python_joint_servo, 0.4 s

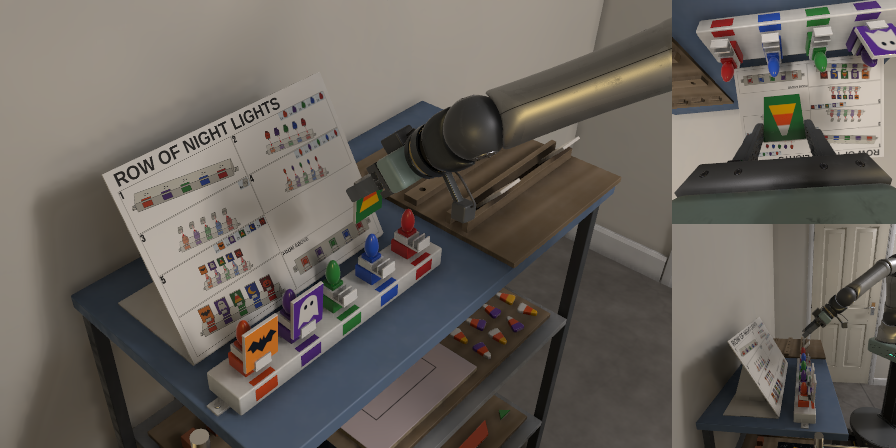R joints -37 36 -24 86 -36 32 -107, 724 129 1080, 65 -32 -69, 45 90 1, 57. Torso joints 538. Base. Camera 493 1015 1703, 24 -76 -61, -95 -30 0
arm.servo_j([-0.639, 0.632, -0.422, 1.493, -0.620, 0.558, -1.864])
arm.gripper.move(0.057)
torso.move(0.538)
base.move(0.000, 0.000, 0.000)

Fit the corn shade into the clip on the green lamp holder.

arm.servo_j([-0.717, 0.779, -0.421, 1.370, -0.583, 0.607, -1.779])
arm.gripper.move(0.049)
torso.move(0.537)
